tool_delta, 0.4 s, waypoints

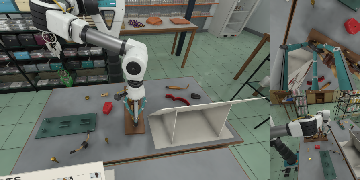R 4 501 345, 1 100 -1, -5 1 100, 32, tips 0 -36 200, 13 8 202, -14 8 202. Base. Camera 1411, 0 69 72, 100 0 0

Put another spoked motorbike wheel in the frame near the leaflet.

R500501503500500500506t500500500i507504500m493504500
